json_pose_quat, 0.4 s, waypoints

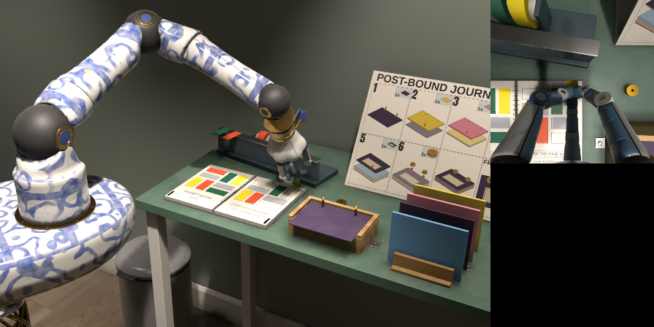R 632 -21 58, 39 23 -89, 3 -97 -24, 0, tips 0 -6 146, 6 4 147, -8 4 146. Base. Camera -172 -1185 762, 45 78 -43, 86 -50 -1
{"arm": {"position": [0.632, -0.021, 0.058], "rotation": [0.121, -0.972, 0.010, -0.199], "gripper": 0.000, "thumb": [0.000, -0.006, 0.146], "index": [0.006, 0.004, 0.147], "middle": [-0.008, 0.004, 0.146]}, "base": [0.000, 0.000, 0.000]}

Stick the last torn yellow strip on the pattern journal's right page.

{"arm": {"position": [0.624, -0.026, 0.051], "rotation": [0.022, -1.000, 0.011, -0.018], "thumb": [0.000, 0.002, 0.141], "index": [-0.006, -0.003, 0.139], "middle": [0.003, -0.003, 0.139]}}
